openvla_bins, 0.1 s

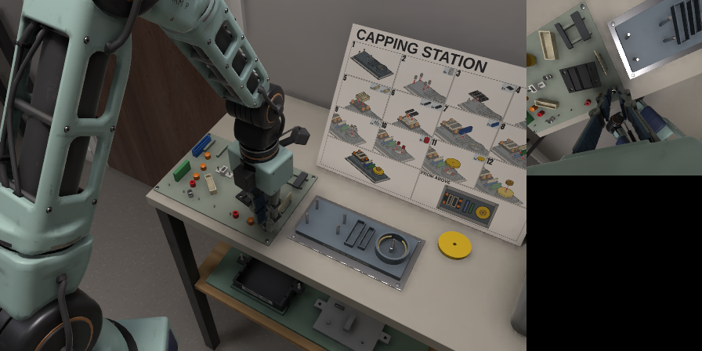R 5 79 921, 6 67 74, 74 47 -48, 18. Base. Camera 775, -6 -67 -74

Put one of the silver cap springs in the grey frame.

128 130 130 128 128 128 32 128 128 128
